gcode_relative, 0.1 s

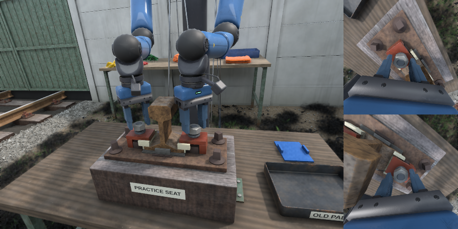R 576 -75 225, 0 0 -100, 68 -74 0, 47. L 574 102 225, 0 0 -100, 68 -73 0, 47. Base. Camera 1072 192 486, -87 -27 -40, -27 96 -7

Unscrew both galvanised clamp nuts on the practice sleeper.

T1 G91 G1 X-0.1 Y-0.1 Z0.3 A0.0 B0.1 C-1.8 S6.5
T2 G91 G1 X0.0 Y0.0 Z0.0 A0.0 B0.0 C-1.8 S6.5
